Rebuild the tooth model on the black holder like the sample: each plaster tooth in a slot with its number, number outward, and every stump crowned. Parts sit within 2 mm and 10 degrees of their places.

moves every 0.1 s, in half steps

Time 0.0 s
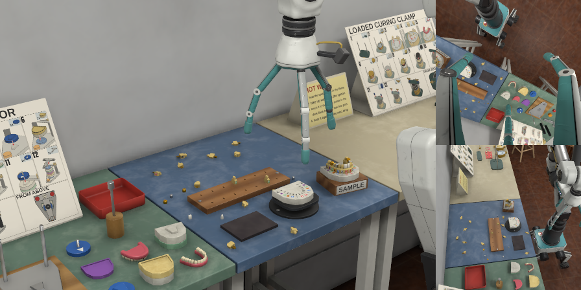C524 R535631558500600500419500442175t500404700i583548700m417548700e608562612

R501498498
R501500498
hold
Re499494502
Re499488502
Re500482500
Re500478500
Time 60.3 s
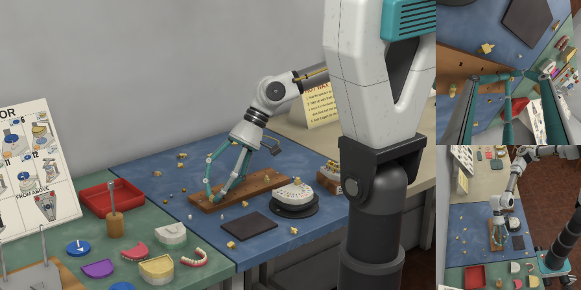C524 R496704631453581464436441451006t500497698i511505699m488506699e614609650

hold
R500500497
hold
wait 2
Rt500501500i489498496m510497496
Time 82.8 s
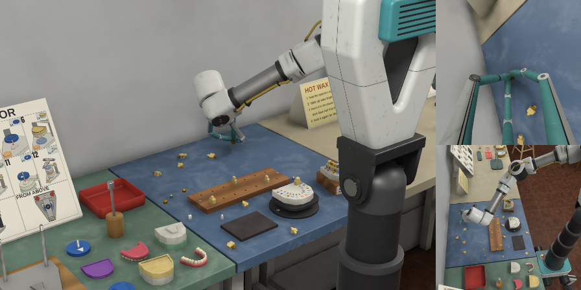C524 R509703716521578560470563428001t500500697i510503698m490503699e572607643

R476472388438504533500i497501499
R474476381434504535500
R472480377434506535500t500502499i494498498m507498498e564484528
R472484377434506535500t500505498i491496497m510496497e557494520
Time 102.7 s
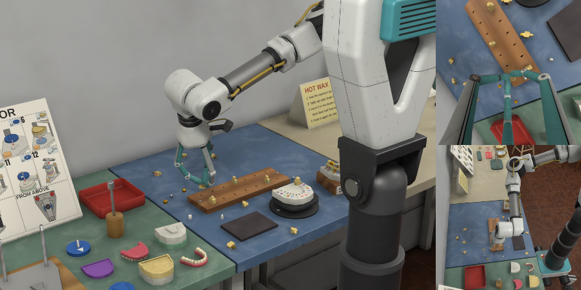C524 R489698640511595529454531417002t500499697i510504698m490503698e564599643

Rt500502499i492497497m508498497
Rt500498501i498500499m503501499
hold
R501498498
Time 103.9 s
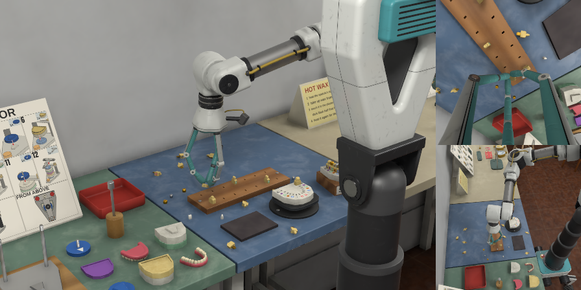C524 R492698643491599495451491413003t500498697i510504698m490504698e583600651

R532502541419502549500
R529508539419502549500m509497497
R522516534428502543500t500498501i498501499m503501499
R516522525443502537500
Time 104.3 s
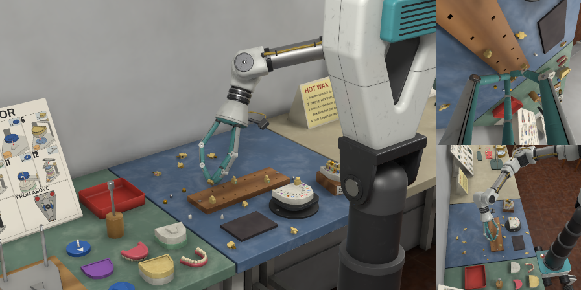C524 R495699646467582454459444428003t500498698i510505698m490504699e601606651

R509520514461502526500
Rt500501499i495498498m506498498
R501504498t500504498i491496497m509496496
hold
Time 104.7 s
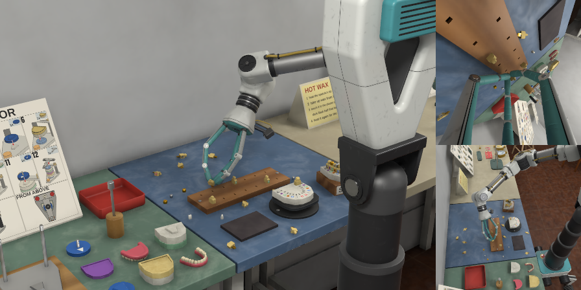C524 R496701647459573444464431437002t500499697i510504698m490503698e601612649

hold
Rt500498501i498500500m503501500
hold
hold
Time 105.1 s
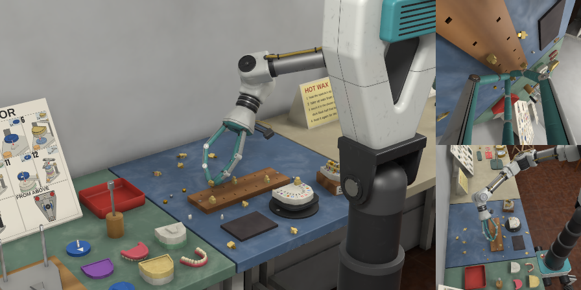C524 R496701647460573444464432437003t500498698i510504698m490504699e601612648

Rt500501499i495499498m506498498
Rt500504498i491497497m509496496
hold
hold
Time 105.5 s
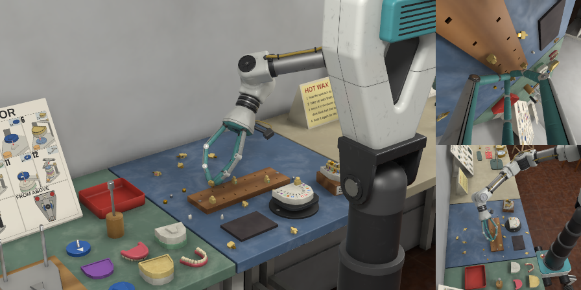C524 R496701647460573445464432437002t500499697i510504698m490502698e601612648

R500498497t500498501i498500499m503501499
R500500497
R500504497498500499500
R498508496t500501500i495499499m505499499
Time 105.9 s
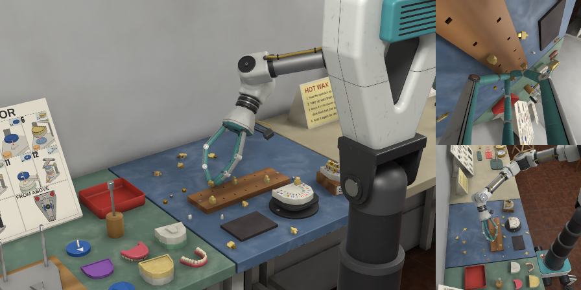C524 R496702647460573444464431437003t500497698i510504698m490503698e600612648

R500510497t500504498i491497497m509497497
R500508497
Rt500503499
R500502497t500498501i498500499m503501499
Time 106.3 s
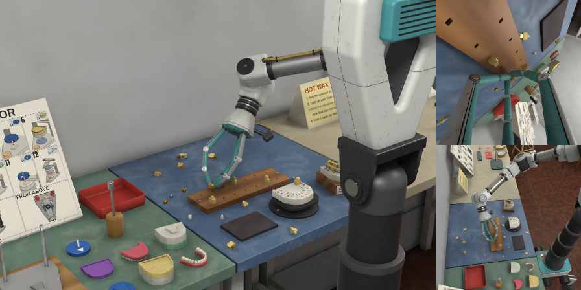C524 R496703647460572444463431437002t500499697i510504698m490503698e599613648

hold
R500500497t500498501i498500500
Rt500503499i493497498m508497497
Rt500504499i491496497m509496497
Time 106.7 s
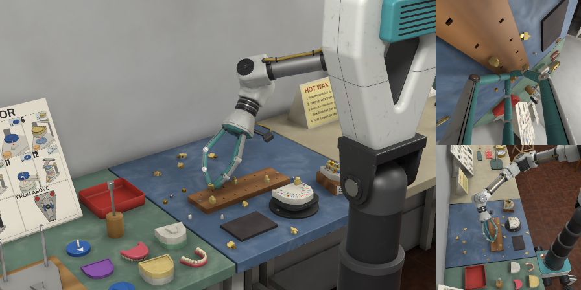C524 R496703647460572444463431437002t500499697i510504698m490504698e599613648

hold
Rt500499501i496499499m505499499
Rt500497501i498500500m503500500
Rm503500499
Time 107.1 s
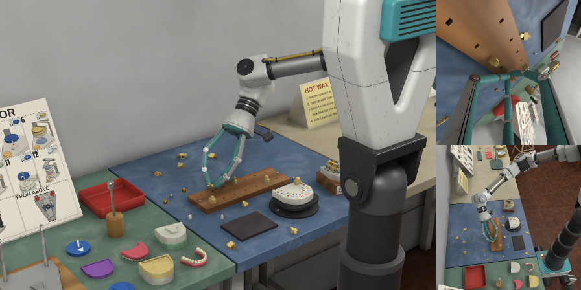C524 R496704647460572444463431437003t500498698i510504698m490504699e599613648

Rt500501499i495499498m505499498
Rt500505498i491496496m509496496
hold
hold
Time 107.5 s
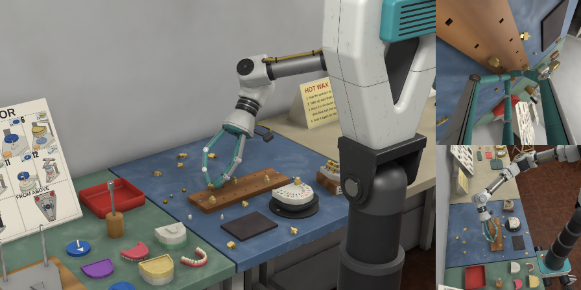C524 R496704647460572444463431437002t500499697i510504698m490504698e599613648

R500500497t500498501i498500499m503500499
hold
hold
Rt500502499i494498498m507497498
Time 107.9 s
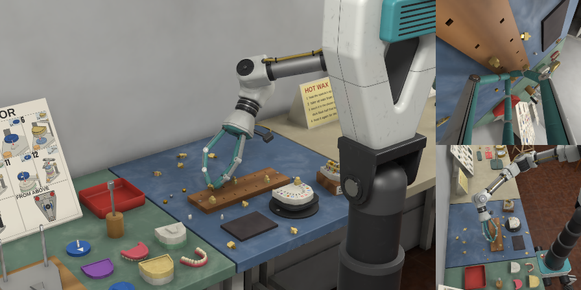C524 R496704647460572444463431437003t500498698i510505698m490504698e599613648

Rt500504498i491496497m510496497
hold
Rt500501499i493498498m507498497
Rt500498501i498500500m503500499
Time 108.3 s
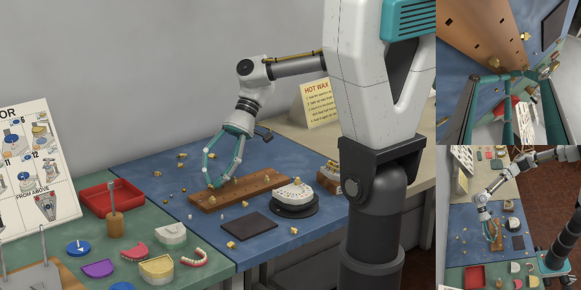C524 R496704647460572444463431437002t500499697i510504698m490504698e599613648

hold
Ri496500499m504499499
Rt500504499i491497497m509496497
Rt500505498i491496497
